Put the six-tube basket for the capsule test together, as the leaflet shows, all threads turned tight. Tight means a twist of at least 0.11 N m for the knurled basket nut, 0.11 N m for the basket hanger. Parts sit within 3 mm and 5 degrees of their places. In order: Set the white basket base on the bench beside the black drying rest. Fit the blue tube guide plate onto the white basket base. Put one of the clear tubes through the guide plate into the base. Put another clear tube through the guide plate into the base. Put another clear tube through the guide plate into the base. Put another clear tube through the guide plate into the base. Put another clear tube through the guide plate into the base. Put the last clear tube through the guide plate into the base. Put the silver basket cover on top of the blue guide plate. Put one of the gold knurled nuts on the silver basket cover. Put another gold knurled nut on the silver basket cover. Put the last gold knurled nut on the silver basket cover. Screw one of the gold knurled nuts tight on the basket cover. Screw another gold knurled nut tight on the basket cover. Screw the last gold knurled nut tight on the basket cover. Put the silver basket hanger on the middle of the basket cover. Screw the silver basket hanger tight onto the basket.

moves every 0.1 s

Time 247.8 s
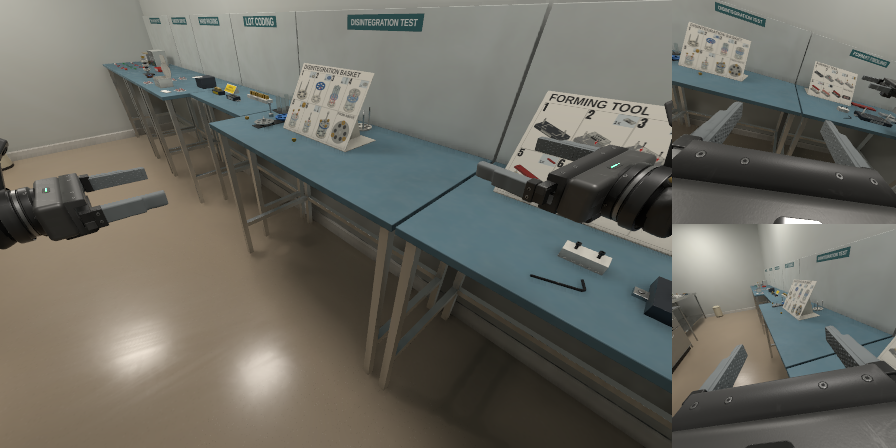C537 R563539345457507590589487544110e647563273 L428551347574507567567496426110e349589264

hold
B500500504
B500500515
B500500530
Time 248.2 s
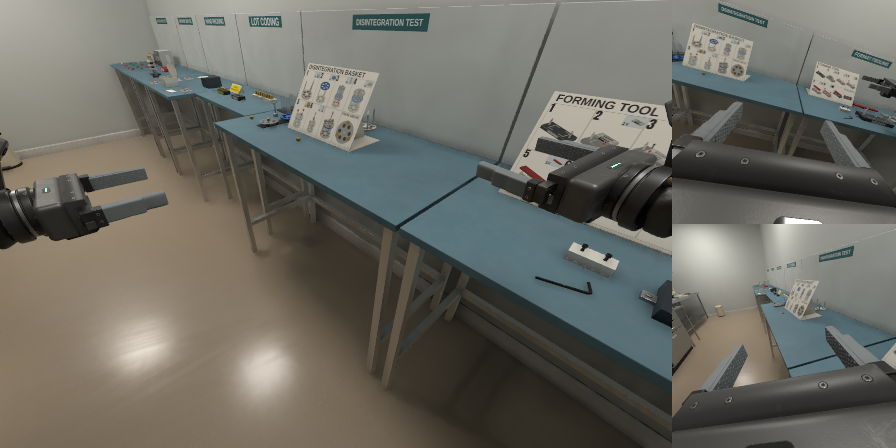C537 R563539345457507590589487544110e647563272 L428551347574507567567496426110e350589266

R498500500 L498500499 B500500544
B500500556
R498500501 L498500499 B500500565
B500500572
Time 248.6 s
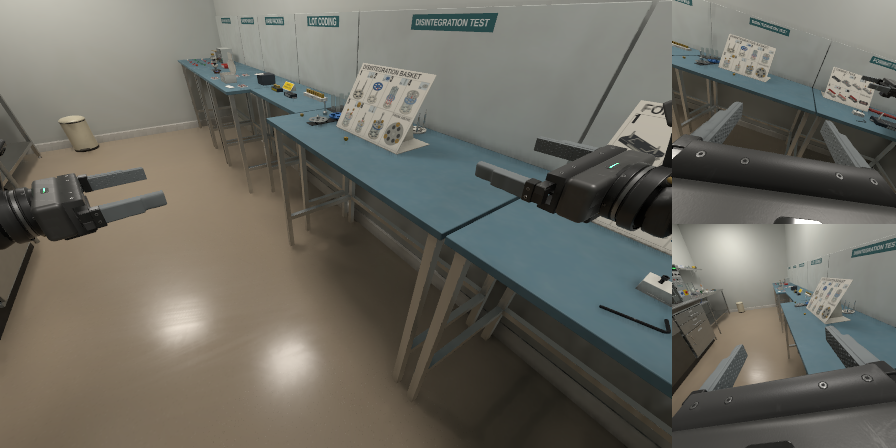C537 R563539345457507590589487544110e648563270 L428551347574507567567496426110e351589267

B500500575
B500500576
R499499499 B500500572
B500500566
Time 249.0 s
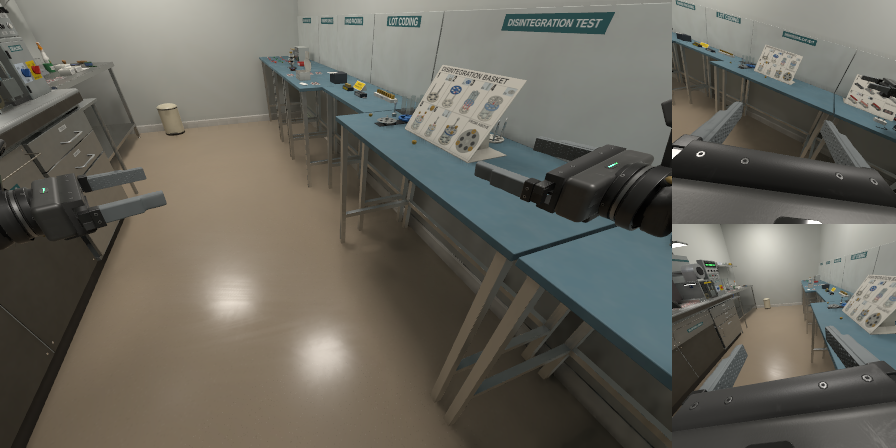C537 R563539346457507590589487544110e647563274 L428551347574507567567496426110e350589263

B500500557
B500500546
R502500500 L501500500 B500500532
B500500517
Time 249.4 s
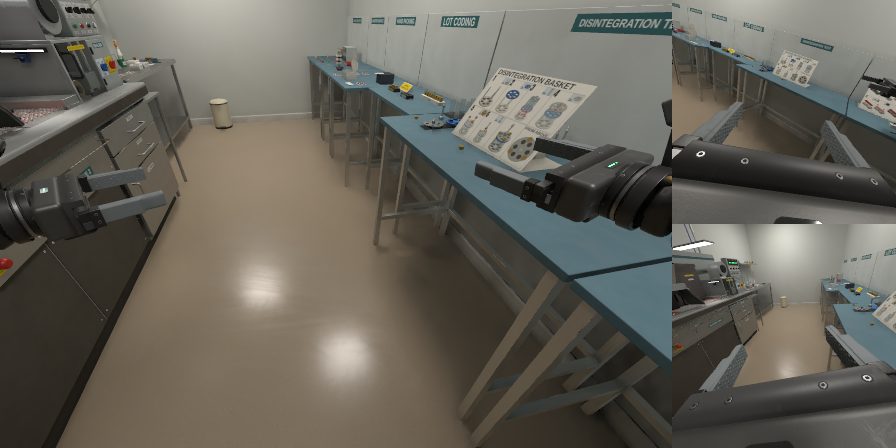C537 R562539345457507590589487544110e647562274 L428551347574507567567496426110e350589264

R502500499 L502500501 B501500505
R502500499 B506500498
B512500496
B519500495
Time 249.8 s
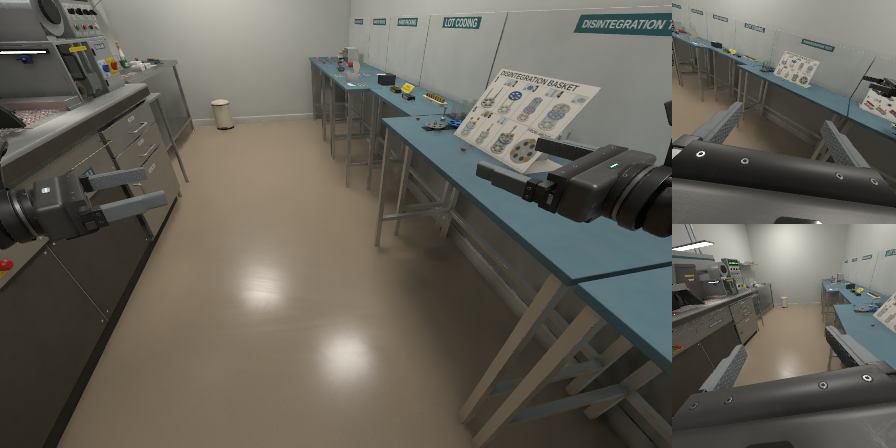C537 R563539345457507590589486544110e647563274 L428551347574507567567496426110e349589265

B525500494
B531500492
B537500490
L501500501 B543500489
